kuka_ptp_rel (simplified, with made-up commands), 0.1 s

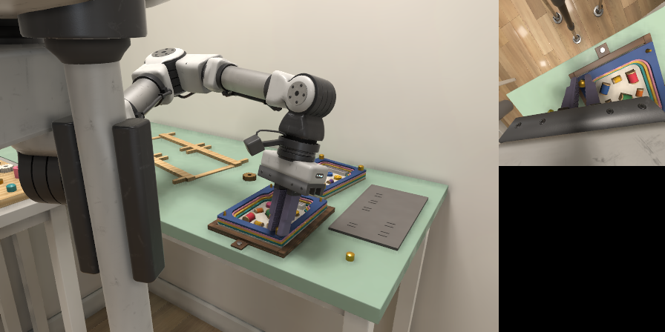R joints -6 105 82 128 58 88 94, 377 -286 45, -21 15 -97, 58 82 0, 13. Torso joints 542. Base. Camera -205 -377 371, 91 23 -35, 25 -97 1

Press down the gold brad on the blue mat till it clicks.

PTP_REL {A1 -0.01, A2 0.02, A3 -0.06, A4 -0.03, A5 -0.06, A6 0.04, A7 0.01}
GRIP(6.9)
